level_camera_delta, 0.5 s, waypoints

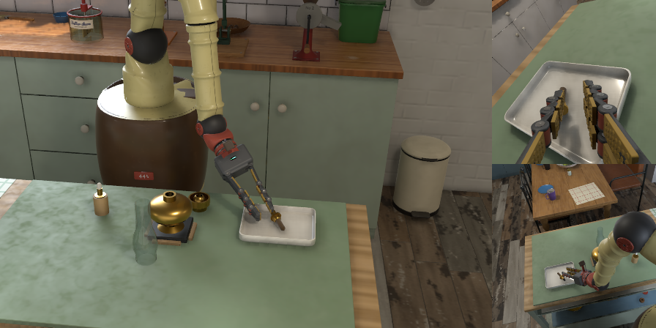R 60 854 1333, 50 50 -70, -86 32 -39, 27. Camera 914, 1 48 88, 100 -2 0

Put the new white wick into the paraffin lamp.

R499429503554500538500
